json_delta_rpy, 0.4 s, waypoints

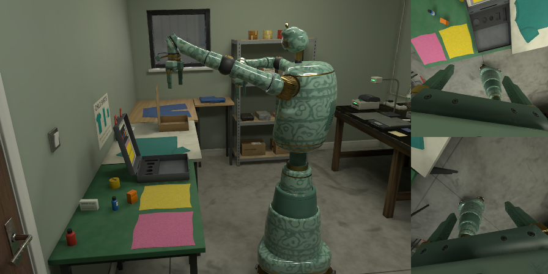R 464 -243 372, 0 0 -100, 0 -100 0, 110. L 564 425 545, 0 0 -100, 11 -99 0, 110. Base. Camera -344 1798 803, 45 -83 -32, -88 -47 -3

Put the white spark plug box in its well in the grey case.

{"right": {"position": {"x": 0.8, "y": 0.9, "z": -0.3}}, "left": {"position": {"x": 0.8, "y": 1.0, "z": -1.0}}, "base": {"forward": 47.5, "left": 51.1, "turn_left": 0.3}}
